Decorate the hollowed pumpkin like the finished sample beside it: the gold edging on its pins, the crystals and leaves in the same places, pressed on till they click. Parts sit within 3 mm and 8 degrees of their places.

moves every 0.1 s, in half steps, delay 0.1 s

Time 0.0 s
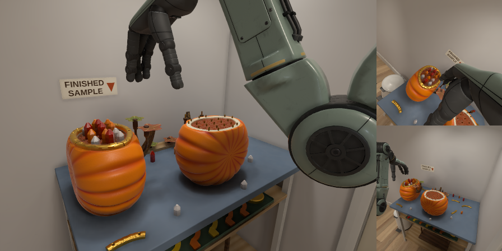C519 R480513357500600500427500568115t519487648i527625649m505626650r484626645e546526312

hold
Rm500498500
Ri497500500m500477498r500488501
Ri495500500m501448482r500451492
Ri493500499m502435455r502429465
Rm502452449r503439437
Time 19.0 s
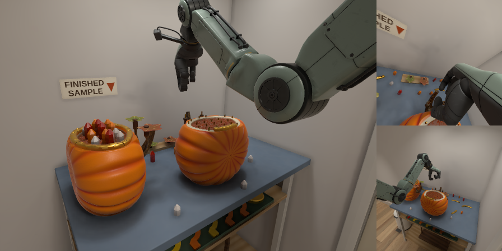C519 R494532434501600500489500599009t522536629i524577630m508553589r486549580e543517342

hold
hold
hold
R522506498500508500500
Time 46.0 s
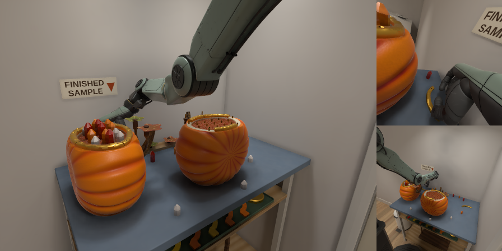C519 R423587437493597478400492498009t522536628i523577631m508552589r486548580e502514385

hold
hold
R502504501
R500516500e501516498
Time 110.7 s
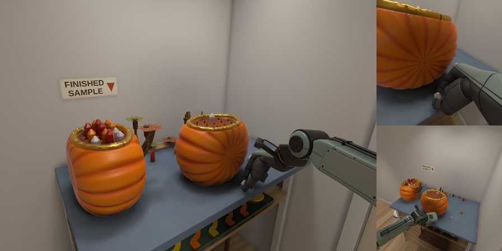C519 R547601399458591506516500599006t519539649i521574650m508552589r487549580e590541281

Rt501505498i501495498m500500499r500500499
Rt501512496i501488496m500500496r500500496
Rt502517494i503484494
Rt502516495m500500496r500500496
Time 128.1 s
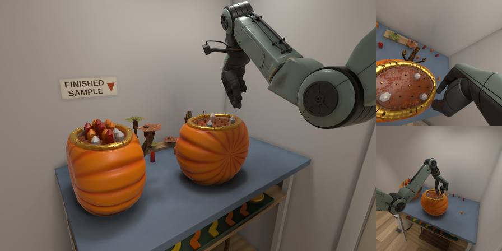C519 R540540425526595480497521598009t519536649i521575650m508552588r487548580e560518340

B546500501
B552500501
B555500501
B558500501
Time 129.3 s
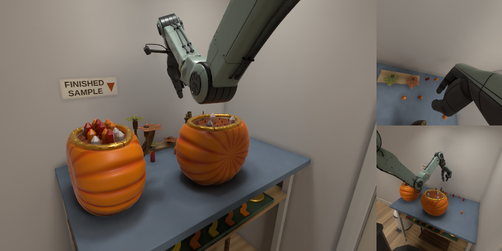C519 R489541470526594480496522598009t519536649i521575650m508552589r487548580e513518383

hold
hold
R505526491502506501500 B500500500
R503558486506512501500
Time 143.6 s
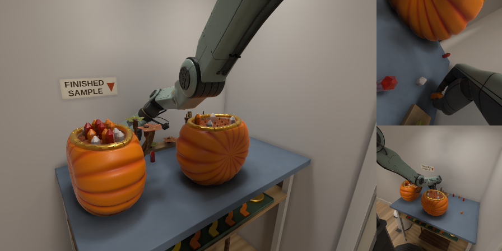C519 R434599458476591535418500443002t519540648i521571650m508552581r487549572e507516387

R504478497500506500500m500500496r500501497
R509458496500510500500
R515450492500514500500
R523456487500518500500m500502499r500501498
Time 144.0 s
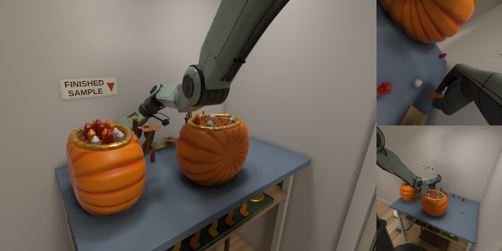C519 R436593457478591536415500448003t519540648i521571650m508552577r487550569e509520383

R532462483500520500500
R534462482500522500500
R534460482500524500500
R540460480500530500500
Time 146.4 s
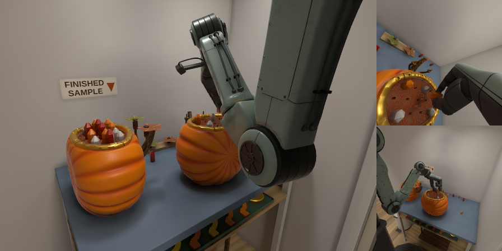C519 R527543426541591504492499600003t520541648i521572650m508554576r487551567e536541332

R506526501
R500514500
R499504502
hold
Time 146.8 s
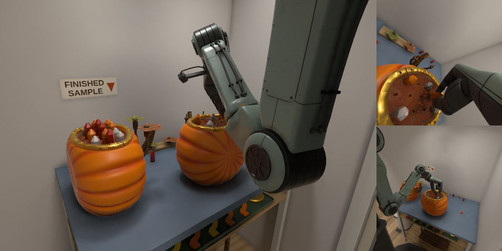C519 R528547426542591503494499600003t520541648i521572650m508554576r487551567e537541328

R500500500
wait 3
R500502500
R501506498502500501500
R501508498
R501510498
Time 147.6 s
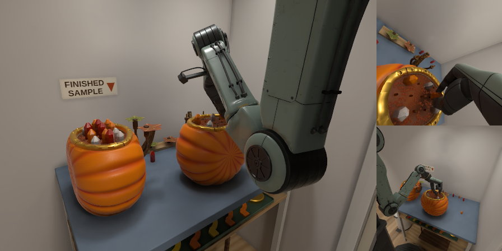C519 R528548426542591504494499600003t520541648i521572650m508554576r487551567e538541327

R500512500
R500512500
R500512500
R500510500
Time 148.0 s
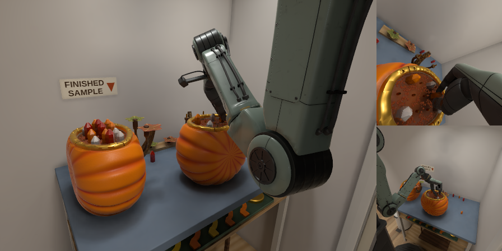C519 R528551426541591504494498600003t520541648i521572650m508554576r487551567e538541325

R500512500
R500516500
R500518500
R502518501t505518494
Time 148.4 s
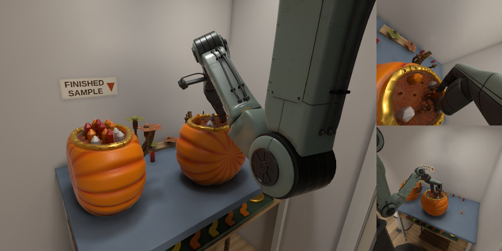C519 R528551426541591505494497600003t518541648i521572650m508554576r487551567e539541325

Rt503518494i503481493
hold
hold
R502508501t502509497i502490497
R502502501t501500500i500500501
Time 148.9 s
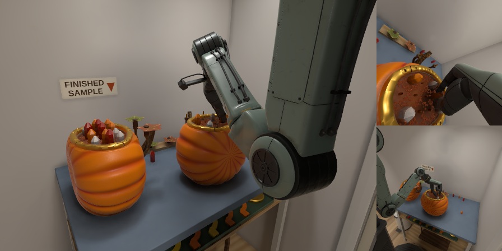C519 R528552426541591505494497600003t518541648i521572649m508554576r487551567e539541324

R502502501i500501500
R501498498t499500500
R503470499t500500499i500501499
R504440505500504500500
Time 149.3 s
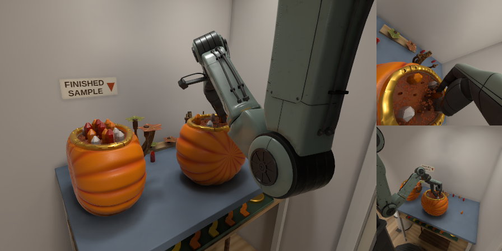C519 R528551426541591504494498600006t518539648i521574650m508554576r487551567e538541325

R511418517500510500500
R518416534499516502500t501499501i500501500m500501504r500498505
R517440570498522504500m500498508r500499506
R511472603498526504500t501498502i500502501m500496507r500499506
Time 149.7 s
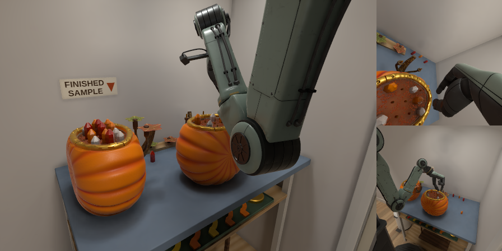C519 R531536429541591502501498600007t518539647i521574649m508554577r487551568e533541339

R499506613501528503500i499501501m500499507r500499507
R487536606501528503500t500499500r500499506
R472562587503528504500m499502504r500499505
R462582568503530504500m499500503
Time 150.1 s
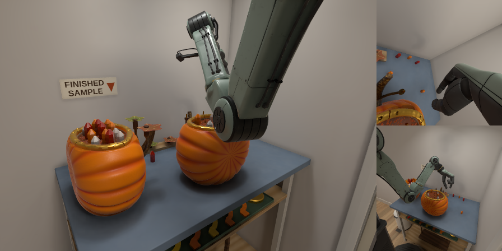C519 R530538455537593491524500597009t519537649i521576650m508553586r487549578e527535362

R456594554503530504500
R453598541503528504500m500500502
R453598534504526502500m500500501
R453596529504522502500
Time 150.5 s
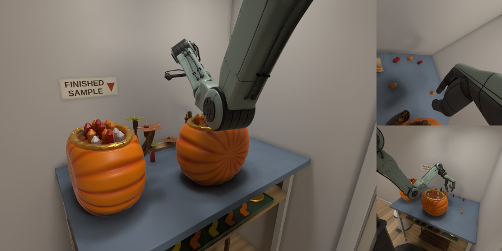C519 R520558465532593483546500589008t519537648i521576650m508553589r487549579e522531369

R455592528503520504500
R457586525504518505500
R461580522503516504500
R467570519504510502500
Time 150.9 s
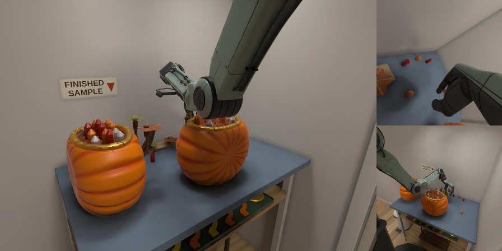C519 R511577471528594480559500581008t519537648i521576650m508553589r487549579e516526376

R473558517504506502500
R478544511
R485530508
R492516502
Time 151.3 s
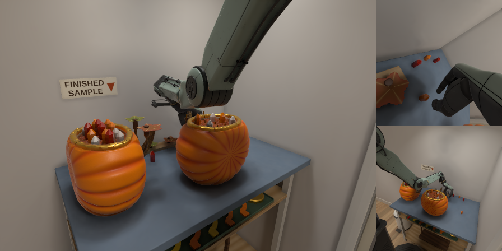C519 R505588475526594479562500578008t519537648i521576650m508553589r487549579e511520383

hold
hold
hold
R500500500
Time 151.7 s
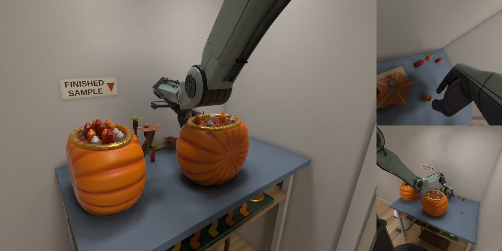C519 R505589475526595480562500578008t519537648i521576650m508553589r487549579e511520383

hold
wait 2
R497518501t501497501i500503500
R496536500
R497538501t500497500
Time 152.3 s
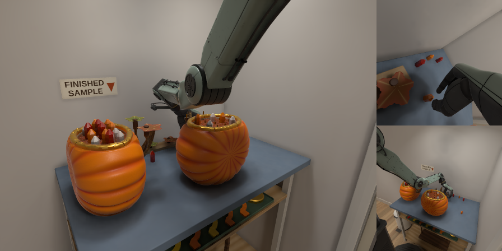C519 R505592475526594480562500578010t519535649i521577650m508553589r487549579e510519384

R499532502
R499524502
R500516500
R500506500
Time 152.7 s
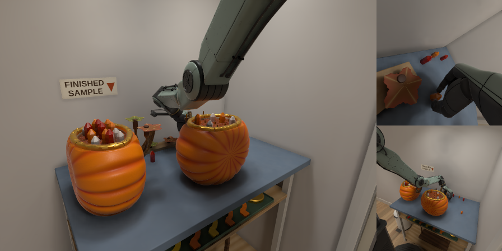C519 R504599475526594480562500578013t519533649i521578650m508553589r487549579e509517386

hold
hold
Rt500502500i500497500
Rt500505500i500494500
Rt500505500
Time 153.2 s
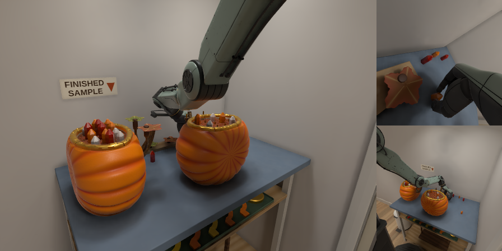C519 R504599475526595480562500578012t519534649i521577650m508553589r487549579e509517387

Rt500505500i501494500
Rt500504500i501494500
Rt500503499i501495498
Rt501511497i502488496m500500497r500500498
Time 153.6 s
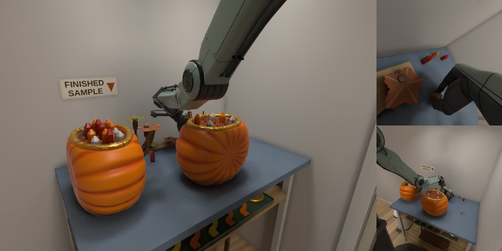C519 R504599475526595480562500578005t519538649i521572651m508553589r487549579e509517387

Rt502519494i503482493m500500496r500500496
Rt502520493i503481493
Rt503521493i503480493m500500496r500500497
Rm500500496r500500497
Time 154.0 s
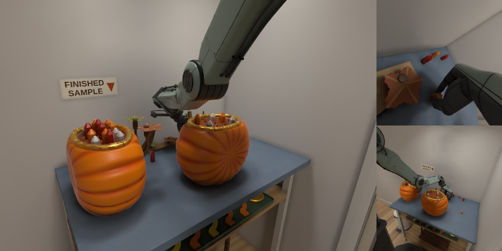C519 R504599475526595480562500578004t519539648i522570650m508553586r487549576e509517386

Rr500500497
Rm500500496r500501497
R500496500m500500496r500501497
R500472500500494500500
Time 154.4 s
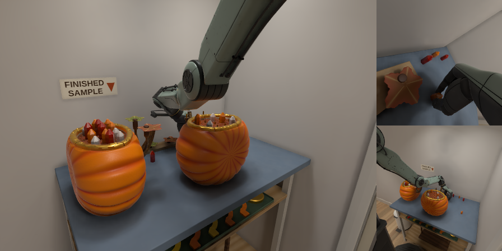C519 R504599475526595480562500578003t519539648i522570650m508553581r487549572e509517386

R499446497500488500500m500500497r500501497
R501434494500482500500m500501497r500501497
R504430493500476500500
R504430493498472499500r500501498
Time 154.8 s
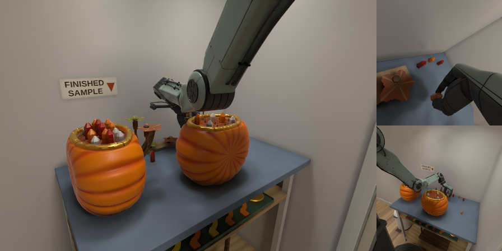C519 R504587475527595483553499585004t519539648i522570650m508554577r487550568e512522381

R503428495498468499500
R504422493500464500500
R505416491501462498500
R508414484501458498500
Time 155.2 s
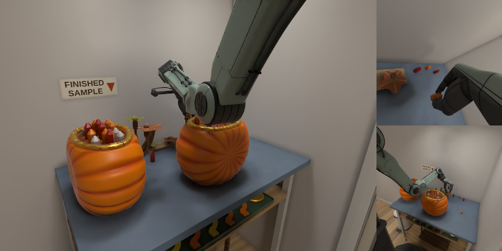C519 R505573474531595490533499594004t519539648i522570650m508554576r487551567e517528372

R508416477500454500500
R510420469500454500500
R511428454498452499500
R512438439498452499500
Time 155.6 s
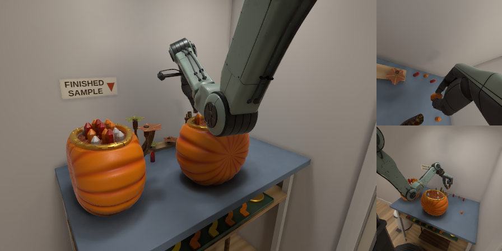C519 R507552469533594503496498600004t519539648i522570650m508554576r487551567e522533365

R516450423500450500500
R518462406498444499500
R521474391497442501500
R525484384497440501500
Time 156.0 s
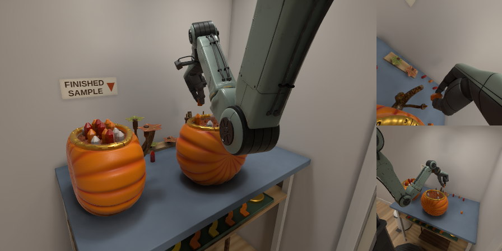C519 R510542454530594515461498592004t519539648i522570650m508554576r487551567e529538353

R530492383497442501500t504520494m500500499
R537496388496448500500
R545502406496456500500
R554510431496464500500
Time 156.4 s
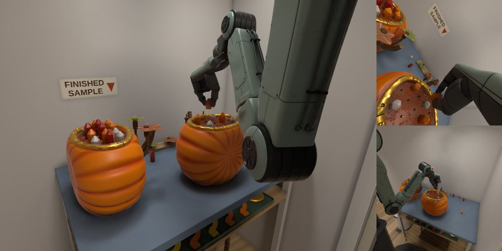C519 R516539429521594526426498567004t520539648i522570650m508554576r487551567e537541333

R556520455496474500500
R549528472497484501500
R533532484497490501500
R515530492
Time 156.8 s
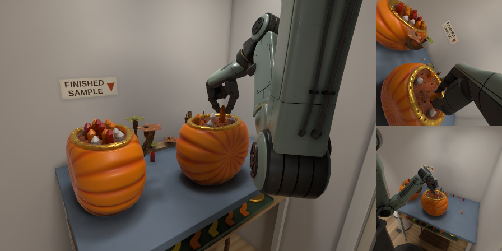C519 R528544418514594530413498549004t520539648i522570650m508554575r487551567e537541323

R504522497
hold
R500502500
hold
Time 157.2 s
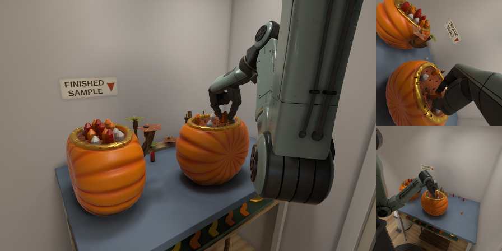C519 R529547417514595529413498549004t520539648i522570650m508554575r487551567e536541320

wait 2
R500502500
R504504502499496502500
R504506502501496503500
R501510503
R500512500
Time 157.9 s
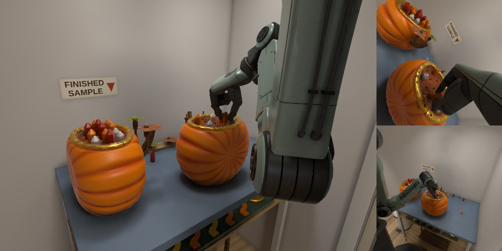C519 R530548417513595530412497547004t520539648i522570650m508554575r487551567e536541321

R500512500
R500512500
R500510500
R500512500
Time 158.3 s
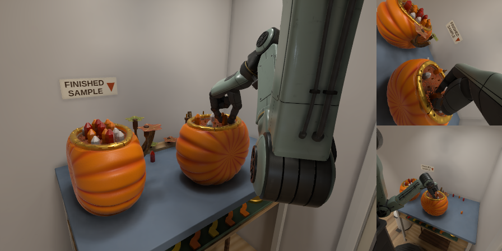C519 R529551417513595530412497547004t520539648i522570650m508554575r487551567e536541319

R499516502t505520493
R499520502
R501520503
R501518503t502519494i503480492
